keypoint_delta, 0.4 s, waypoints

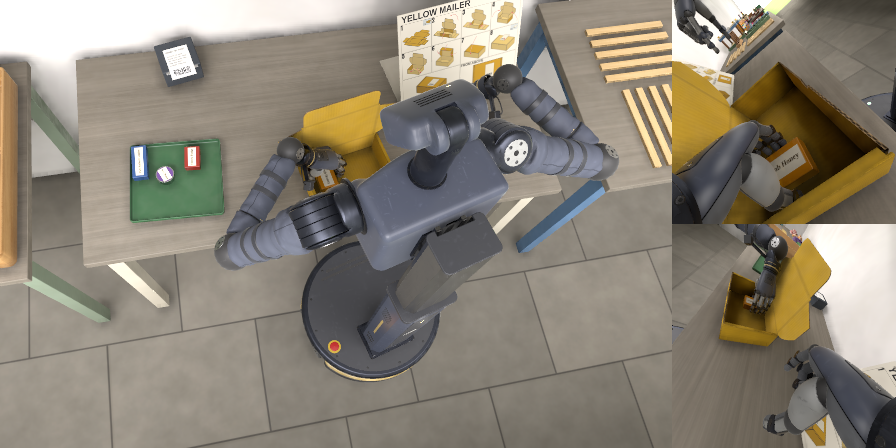R 409 1356 835, 1 100 -2, -99 1 16, 49, tips 15 3 125, 15 90 126, 6 44 74, -10 40 66, -21 39 60. L 66 1509 712, 0 100 0, -94 0 -33, 69, tips 15 -5 124, 21 -89 125, 4 -89 125, -13 -89 122, -28 -91 109. Base. Camera 1534, 6 94 35, 100 -6 0

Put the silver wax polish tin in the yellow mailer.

R500500500495500501504500500t500499500i500500500m500500500r500500501l500500499 L488405492493499499508499504t500504500i500496500m500496500r500496500l500496499 B500500500
